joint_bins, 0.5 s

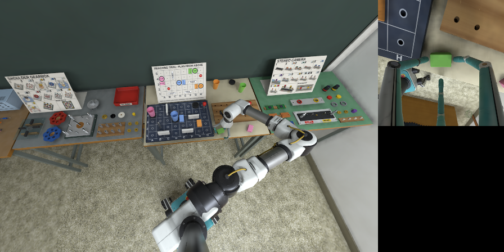R joints 81 106 -96 110 -93 73 -43, 295 -527 22, 0 0 -100, -68 -74 0, 76, tips 0 -44 200, 38 22 200, -38 22 199. Torso joints 345. Base. Head -36 62. Camera 61 -50 1031, 38 -27 -89, -59 -81 0

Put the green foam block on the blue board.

128 128 128 128 128 128 128 90 128 134 128 122 125 128 133 125 128 128 128 128 128 128 128
